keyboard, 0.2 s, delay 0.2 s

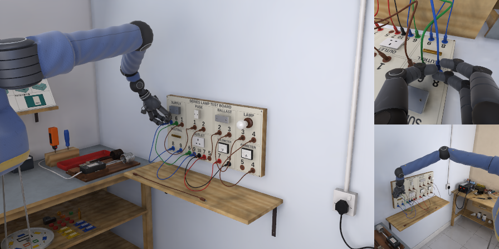R -121 487 2050, 53 81 23, -68 24 70, 0, tips 0 -10 159, 15 16 161, -15 1 158. Base. Camera 1577, 0 24 97, 100 1 0

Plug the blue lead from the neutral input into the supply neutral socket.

-
